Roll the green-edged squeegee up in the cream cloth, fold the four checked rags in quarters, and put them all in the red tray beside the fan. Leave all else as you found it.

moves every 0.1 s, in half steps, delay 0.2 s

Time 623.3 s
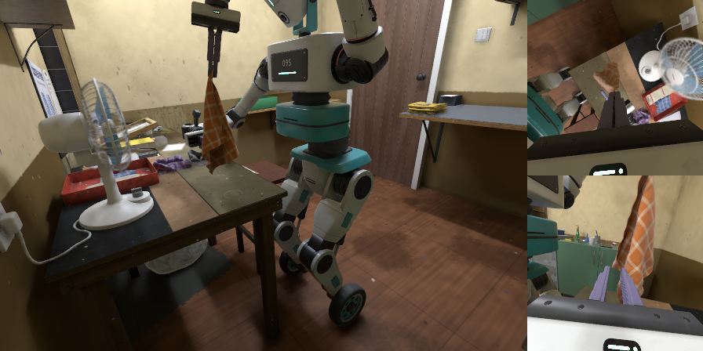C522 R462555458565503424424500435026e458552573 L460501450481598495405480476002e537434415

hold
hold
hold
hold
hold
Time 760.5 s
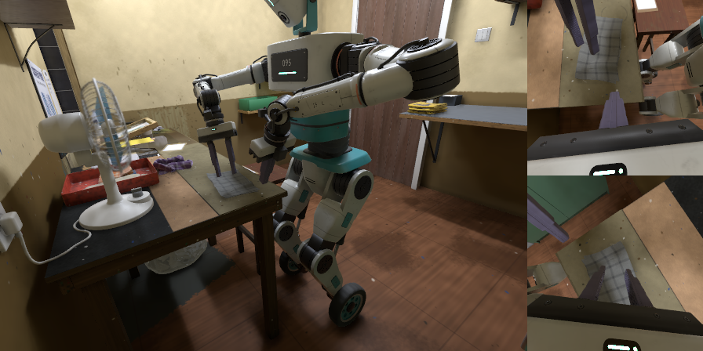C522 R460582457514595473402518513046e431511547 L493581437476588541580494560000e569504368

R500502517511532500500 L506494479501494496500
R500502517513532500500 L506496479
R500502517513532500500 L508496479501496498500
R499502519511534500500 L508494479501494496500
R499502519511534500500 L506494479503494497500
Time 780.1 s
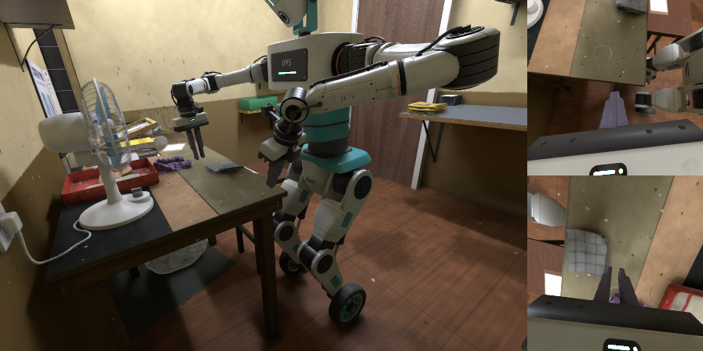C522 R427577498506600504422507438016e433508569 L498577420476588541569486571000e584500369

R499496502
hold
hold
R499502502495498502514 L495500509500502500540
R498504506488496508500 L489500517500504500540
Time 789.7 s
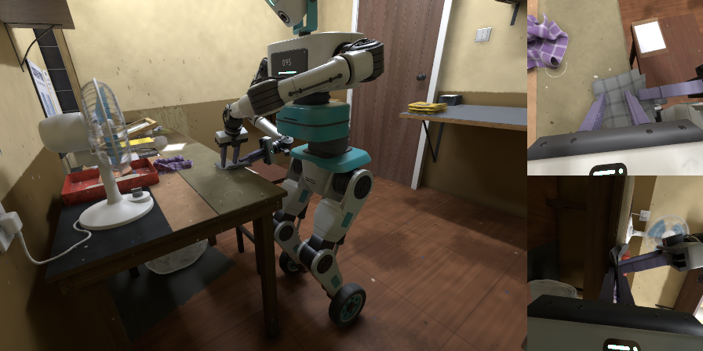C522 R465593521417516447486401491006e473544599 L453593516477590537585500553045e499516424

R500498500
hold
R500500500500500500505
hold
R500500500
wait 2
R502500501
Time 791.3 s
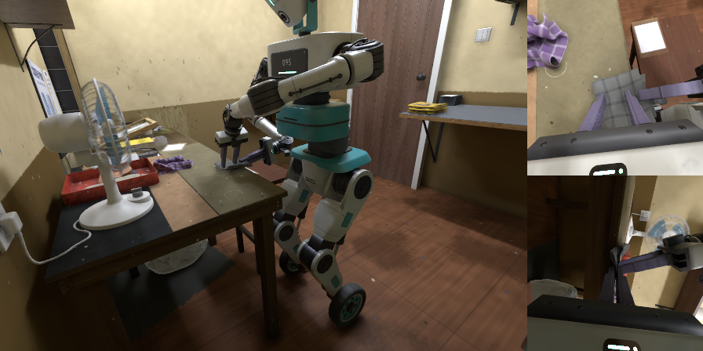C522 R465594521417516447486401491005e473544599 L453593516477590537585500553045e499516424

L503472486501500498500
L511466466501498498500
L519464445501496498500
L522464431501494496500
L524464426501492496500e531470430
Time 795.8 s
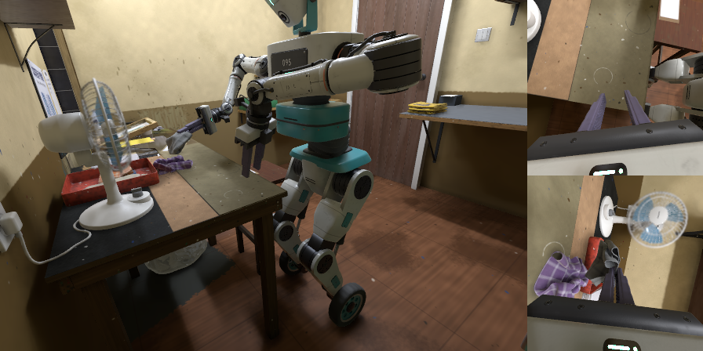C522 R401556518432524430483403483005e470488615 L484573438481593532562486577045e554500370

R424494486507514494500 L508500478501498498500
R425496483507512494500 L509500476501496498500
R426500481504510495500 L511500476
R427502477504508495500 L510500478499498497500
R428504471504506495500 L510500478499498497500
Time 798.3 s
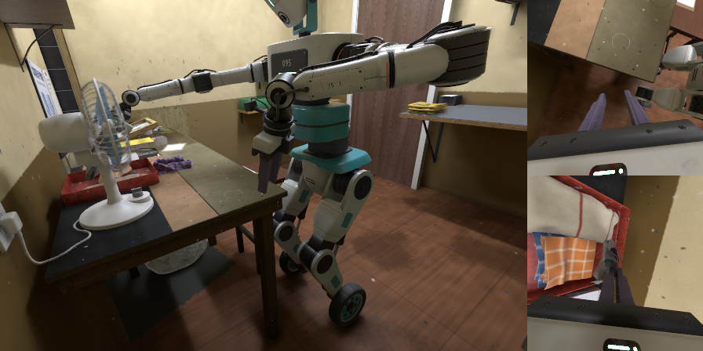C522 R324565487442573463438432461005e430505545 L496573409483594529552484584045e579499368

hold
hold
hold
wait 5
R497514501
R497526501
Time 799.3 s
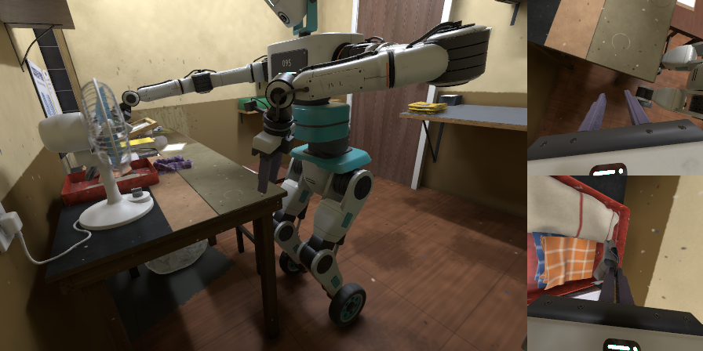C522 R324565487442573463438431461005e430506545 L496573409483594529552484584045e579499368

R500526500
R505518504
R512514509
R520512514
R538510525e501480575
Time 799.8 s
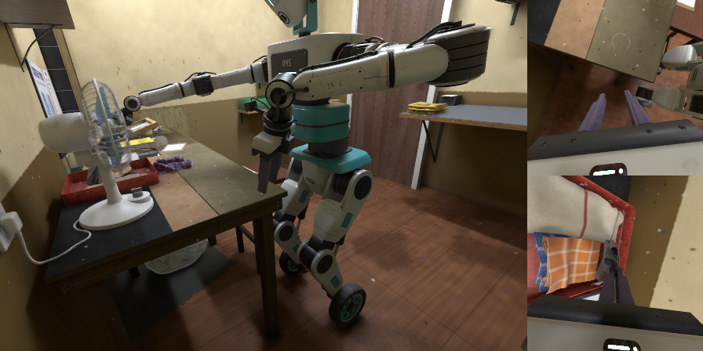C522 R325571488442573463438431461005e430508545 L496573409483594529552484584045e579499368

R557510536e506470596
R567512543
R561524536
R551536528
R530530516
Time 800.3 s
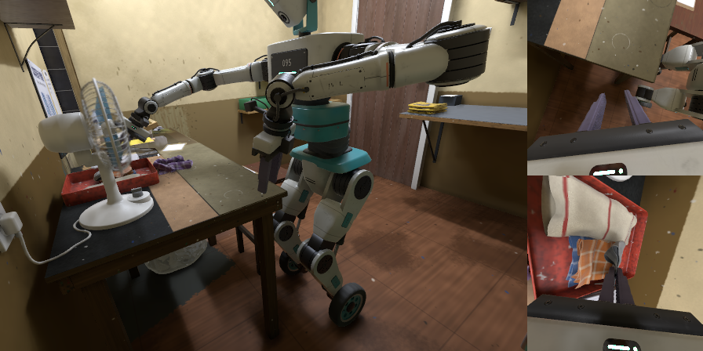C522 R338574496441572464439431462005e432504565 L496573409483594529552484584045e579498368

R511510506
R503500499
hold
hold
hold
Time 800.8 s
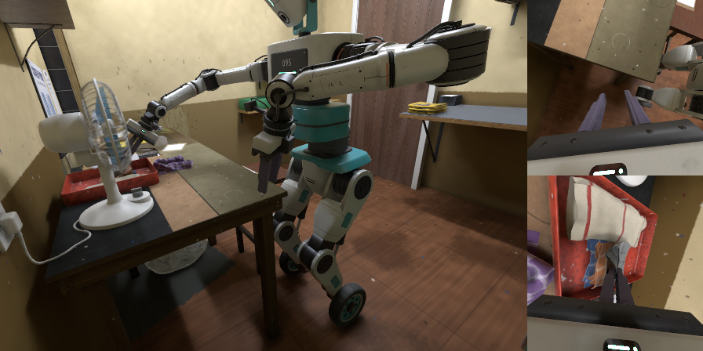C522 R343578499442573463438431462005e434504573 L496573409483594529552484584045e579498368

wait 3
R502506501499500502500
R502512501499500504500
R501518503498500506500
R500520500496500505500
R495518496497500503500
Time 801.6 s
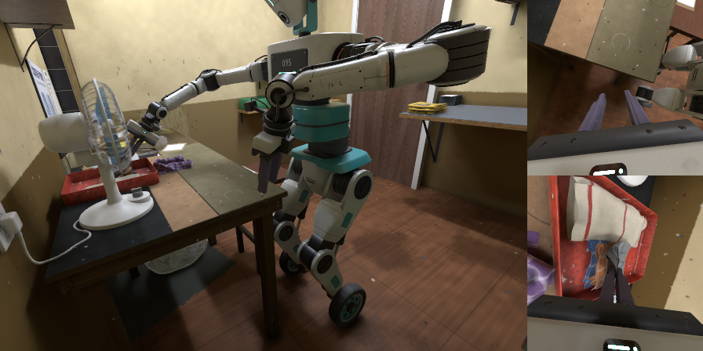C522 R343580499441572463439430462005e434505573 L496573409483594529552484584045e579498368

R492516493499500504500
R489514489
R489514489
R497510497501500498500
R509508505502500494500
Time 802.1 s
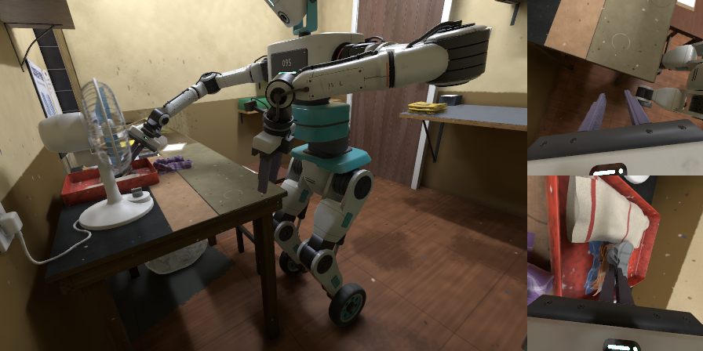C522 R342584498438569461442427463005e434508571 L496573409483594529552484584045e579498368

R515504512505500493500
R517502513505500493500
R515504512504500495500
R510504508501500496500
R505502504
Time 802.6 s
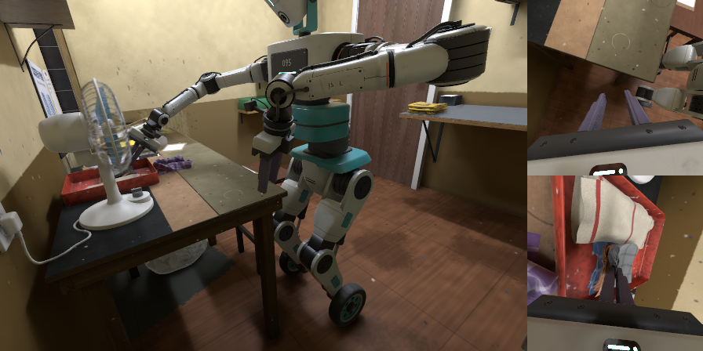C522 R344586499441572463439431462005e434508571 L496573409483594529552484584045e579498368

R502500501501500498500
hold
hold
hold
R502500501500500500511
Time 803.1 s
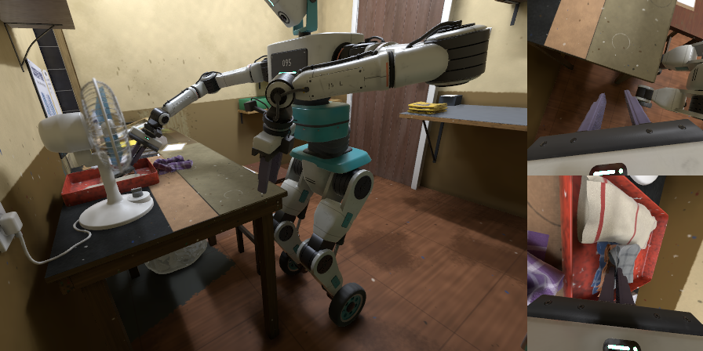C522 R345587500443573464438432461005e434508572 L496573409483594529552484584045e579498368

hold
hold
hold
hold
hold
hold
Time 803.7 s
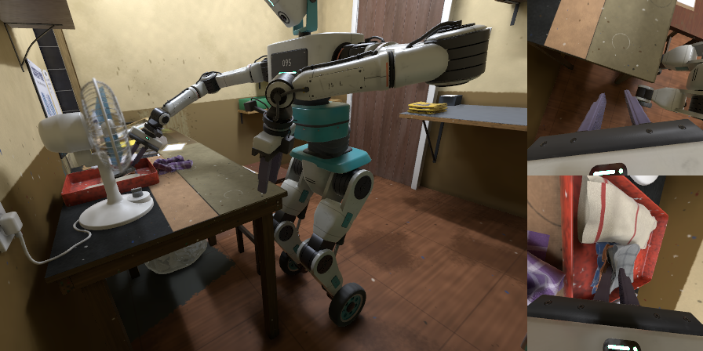C522 R345587500442573464438432461016e434508572 L496573409483594529552484584045e579498368

hold
R500500500501500498500
R500498500503500497500
R504496501503500497500
R509496505504500495500
R514496509505500491500
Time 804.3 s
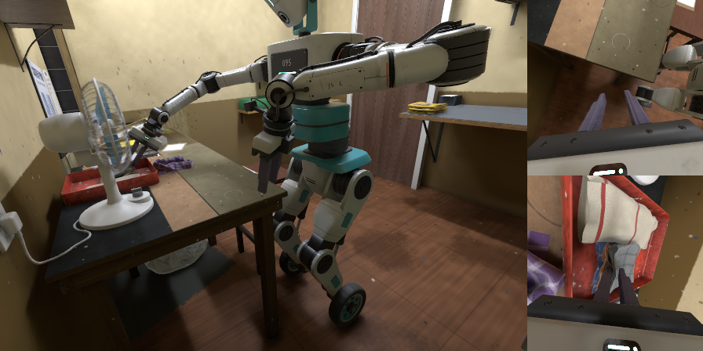C522 R345586500444575465437433460016e434507572 L496573409483594529552484584045e579498368

R517496511505500491500
R519494512505500491500e503484510
R518492513505500491500e500484506
R517490511505500491500e502488507
R519488512505500491500e502486507
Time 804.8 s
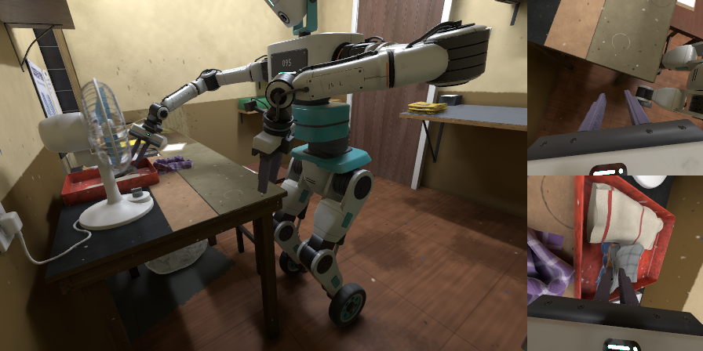C522 R350585503449580468432440457016e434505573 L496573409483594529552484584045e579498368

R521480512506500489500
R524468511505500491500
R529460509505500491500
R533458510506500489500
R535456509508500486500
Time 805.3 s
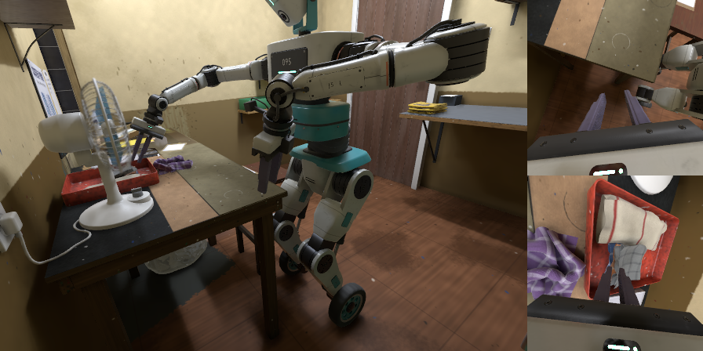C522 R356579506456585473428448455016e435500576 L496573409483594529552484584045e579498368

R540456509510500485500
R538462506509500486500
R528472504507500488500
R516484504
R506494500501500496500
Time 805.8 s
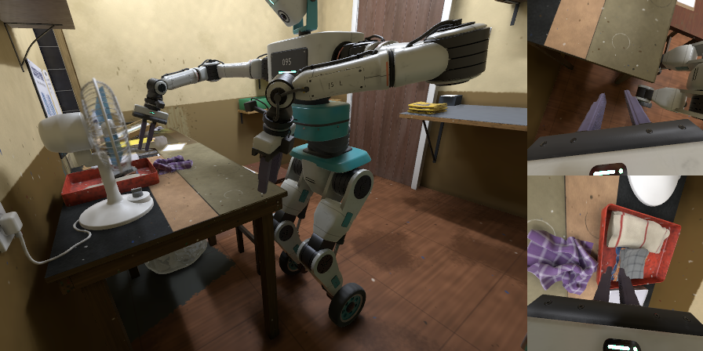C522 R366568508467592479422461451016e436495579 L496573409483594529552484584045e579498368

hold
hold
hold
R511508498504500495497
R523516496509500488500
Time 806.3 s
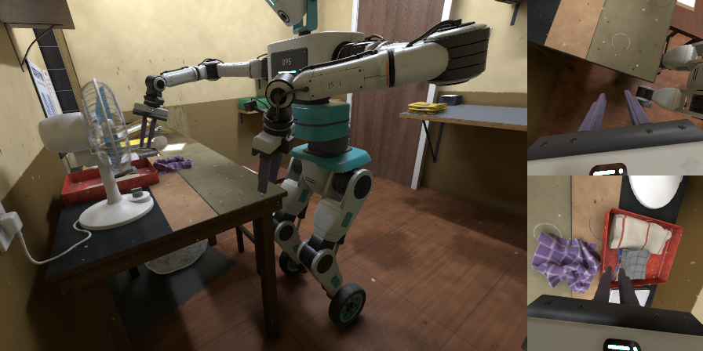C522 R367566509469593480421463451016e436494579 L496573409483594529552484584045e579498368

R533524493512500481500
R540528490516500476497
R545530489516500474500
R542530490516500476497
R529536492511500483500e490504460 Le501500498
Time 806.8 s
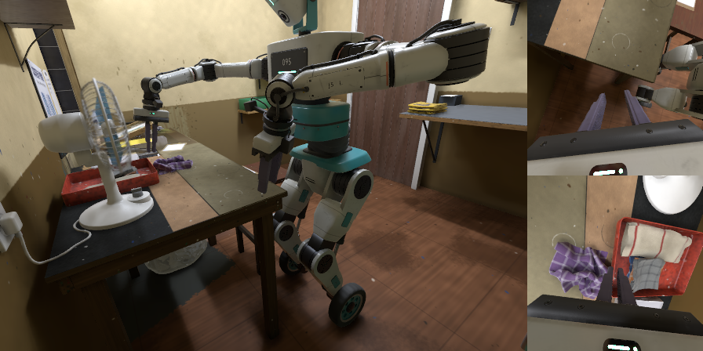C522 R375572507484598490417481448010e433494572 L496573409483594529552484584045e579498368

R518540492507500488497
R513540494506500489500
R513540494505500491500
R506536496504500495500
R501530498
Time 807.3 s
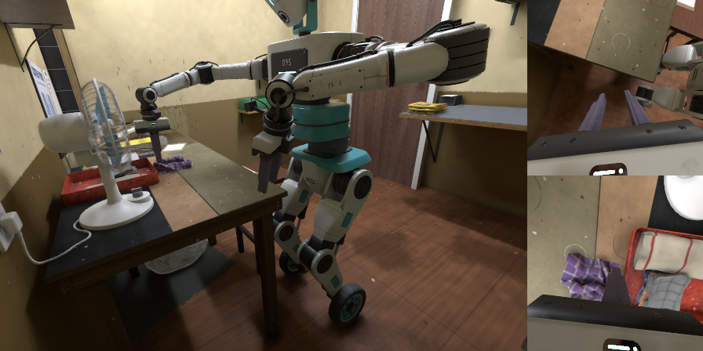C522 R382582505499600499415498447000e431497561 L496573409483594529552484584045e579498368

R499526502
R497524501
R497520501
R498514499
hold
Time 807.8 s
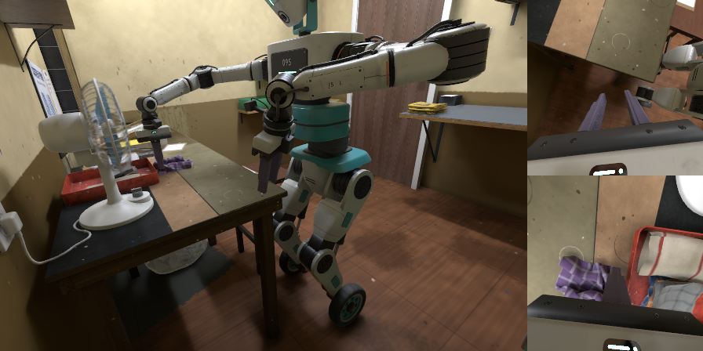C522 R382590504500600500415500447000e430501558 L496573409483594529552484584045e579498368

hold
hold
R499508502
R497516503
R495520502
R495516502
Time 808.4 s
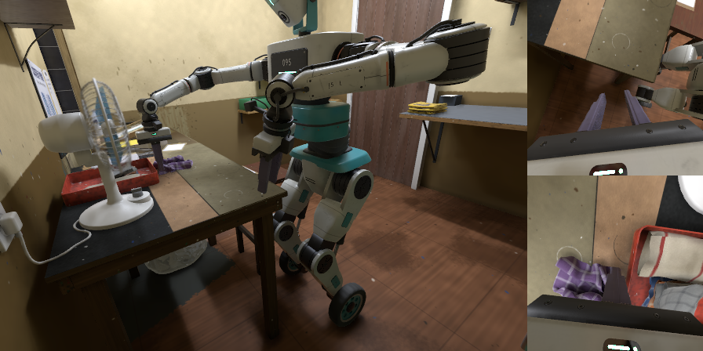C522 R382592504500600500415500447000e430502557 L496573409483594529552484584045e579498368

R497510501
R500504500
hold
hold
hold
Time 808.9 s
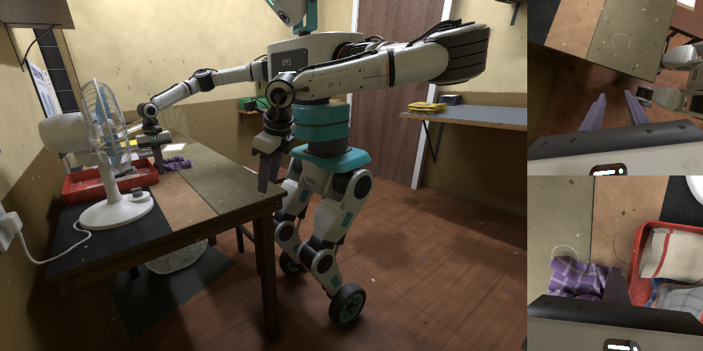C522 R381595505500600500415500447000e430504556 L496573409483594529552484584045e579498368

R500502500
R500506500
R500510500
R500512500
hold
R503512499
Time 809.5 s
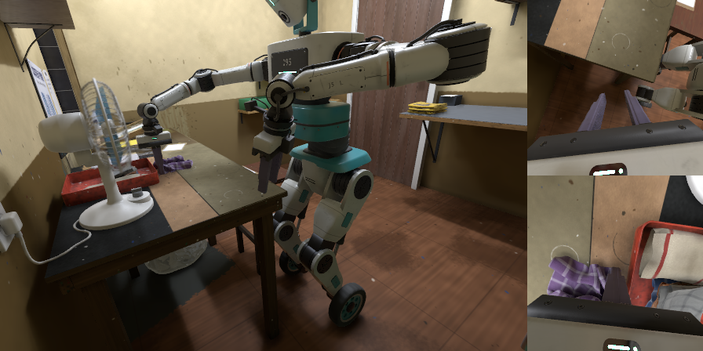C522 R381596505500600500415500447000e430505556 L496573409483594529552484584045e579498368

R511510489
R520510475
R534510461
R542508452
R545508449
R545508449
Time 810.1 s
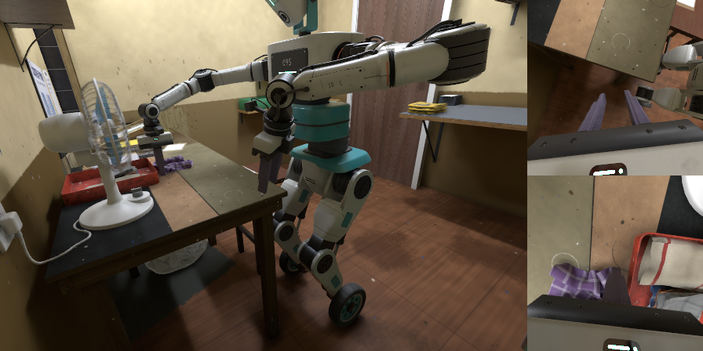C522 R384596500500600500415500447000e430505555 L496573409483594529552484584045e579498368

R547508449
R547508449
R547508449
R546508451
R549508450
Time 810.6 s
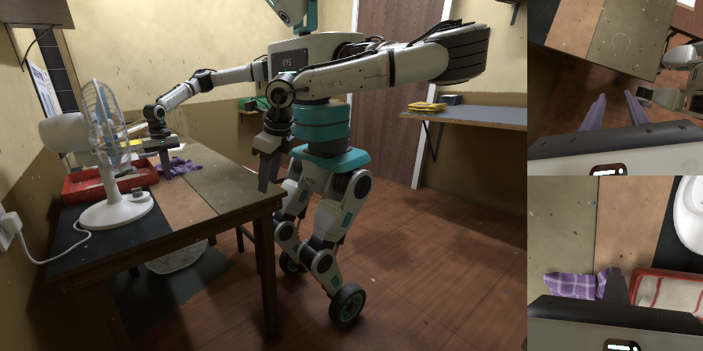C522 R396596486500600500415500447000e430505549 L496573409483594529552484584045e579498368

R547508449
R547508449
R547508449
R545508449
R543508448
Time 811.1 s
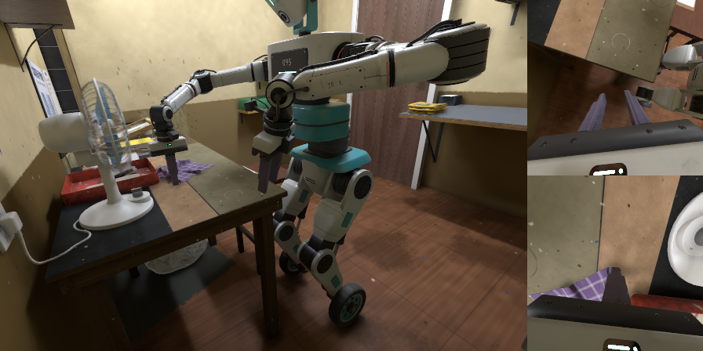C522 R407596473500600500415500447000e430506541 L496573409483594529552484584045e579498368

R541510447
R539510446
R540510445
R540510445
R540510445
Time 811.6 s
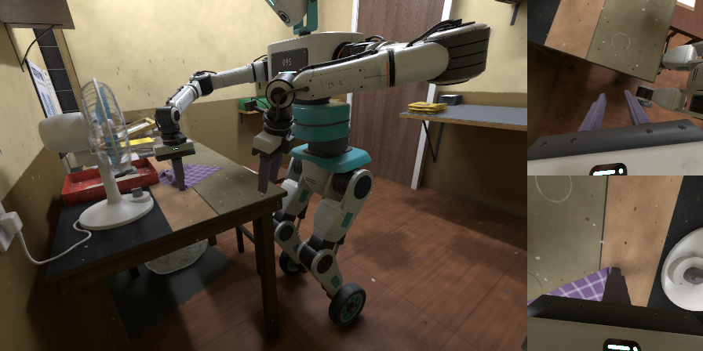C522 R418596459500600500415500447000e432508529 L496573409483594529552484584045e579498368

R540508445
R540508445
R538510444
R538510444
R540508445
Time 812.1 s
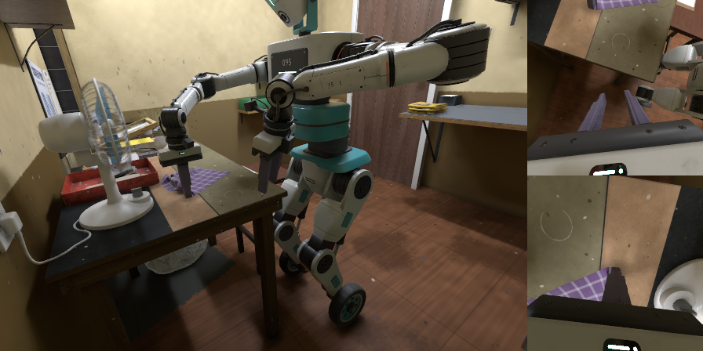C522 R428596444500600500415500447000e437510516 L496573409483594529552484584045e579498368

R540508445
R538508446
R531508456
R522508470
R512508485
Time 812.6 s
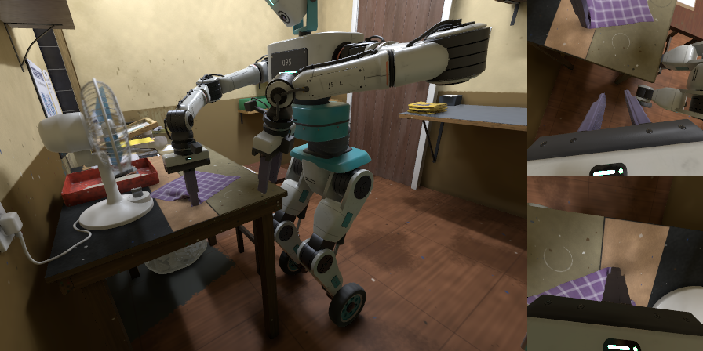C522 R437596429500600500415500447000e447512501 L496573409483594529552484584045e579498368

hold
hold
R503508499501498498500
R503510497501492498500
R504510495498484499500
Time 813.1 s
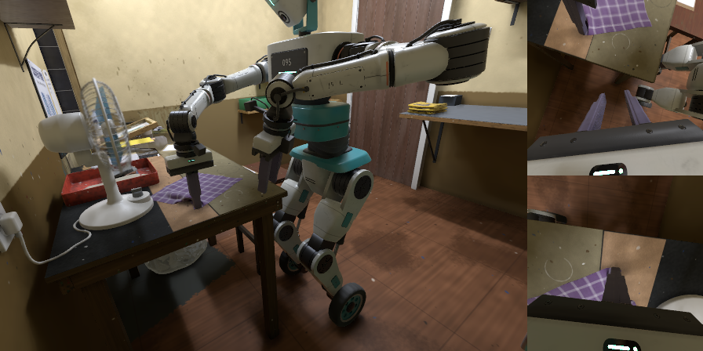C522 R440596425500600500415500447000e450512498 L496573409483594529552484584045e579498368

R503510493498476499500
R504510491500468500500
R504510491500466500500
R504510491501466498500
R504508491499466497500
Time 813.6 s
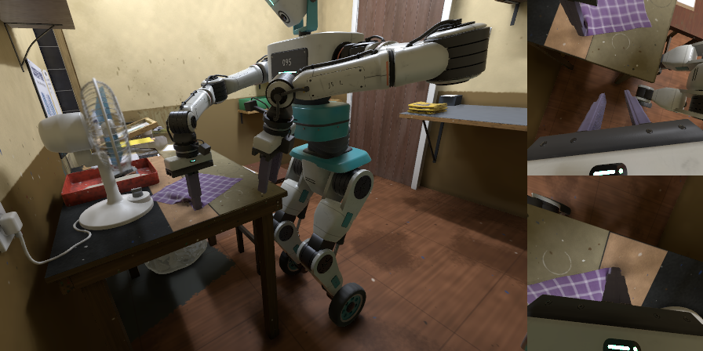C522 R440596423500600500428500431000e451512496 L496573409483594529552484584045e579498368

R504508489498468499500
R504508491500474500500
R502508494500482500500
R501508498498490499500
hold
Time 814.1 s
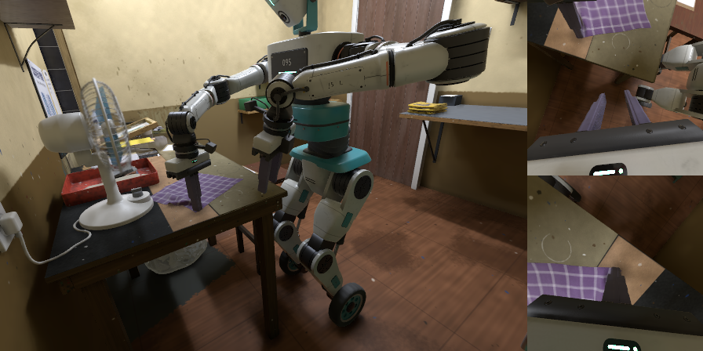C522 R441596421500600500449500414000e454513493 L496573409483594529552484584045e579498368

hold
hold
R500502500500500500540 L499500504500500500497
R500496500500500500540 L496500509
R497486501500500500540 L494500515498500499500
R497476503500500500540 L493502519
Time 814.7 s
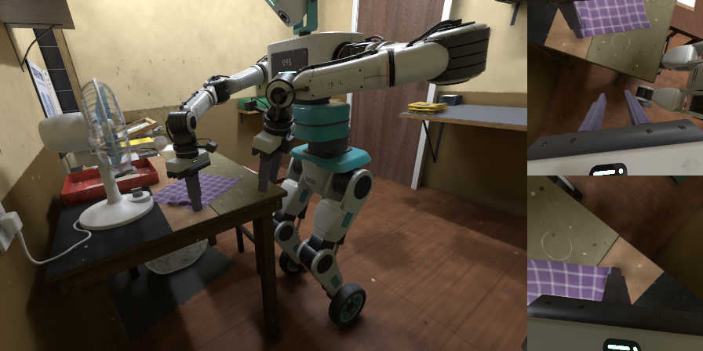C522 R441596421500600500452500412000e454513493 L496573409483594529552484584045e578498368

R496472511500502500533 L491502524499500497497
R492474521 L490502533497500497500
R484474543501506498500 L483506551493498495497
R478474564501510498500 L475508567489496494500
R474474574500512500500e445478573 L472510575490496492497
